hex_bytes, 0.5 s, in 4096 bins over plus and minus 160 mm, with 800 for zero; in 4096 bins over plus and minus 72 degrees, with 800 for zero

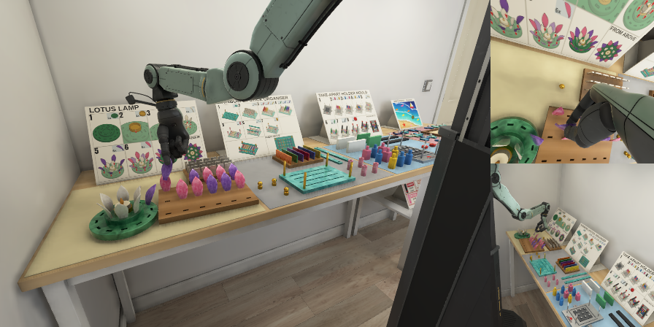R -245 245 674, 7 72 -70, 17 68 71, 0, tips 19 46 148, 22 64 150, 8 53 77, -14 50 69. Base. Camera 357, -1 36 93, 100 2 0

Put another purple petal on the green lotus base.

83A5EB9198D3B43AA6FFF800800800800800800800800800800800800800800800
